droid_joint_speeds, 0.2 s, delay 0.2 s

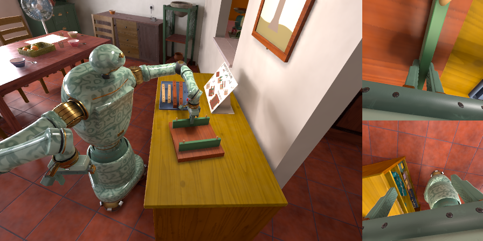R joints 154 88 -111 120 -133 146 -145, 386 -426 231, 0 0 -100, -86 -51 0, 110. L joints 114 54 -103 105 123 -100 -59, 528 275 78, -1 1 -100, -65 76 1, 15. Torso joints 185. Base. Camera 855 -600 851, -32 70 -64, 88 46 6

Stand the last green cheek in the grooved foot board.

[0.00, 0.00, 0.00, 0.00, 0.00, 0.00, 0.00, 0.00, -0.01, -0.01, 0.00, 0.01, -0.03, 0.01, 0.01, 0.72, 0.001, 0.000, 0.000, 0.00]
